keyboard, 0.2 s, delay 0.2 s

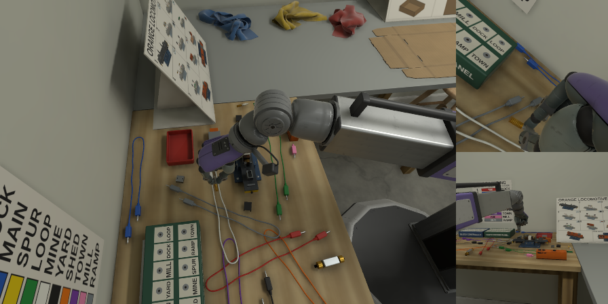R -25 552 292, 1 100 0, -99 1 -12, 0, tips 15 43 121, 17 60 122, 7 33 71, -8 29 64, -17 31 56. Base. Camera 625, 0 83 56, 100 0 0

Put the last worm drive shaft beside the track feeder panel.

> a34 f12 s21
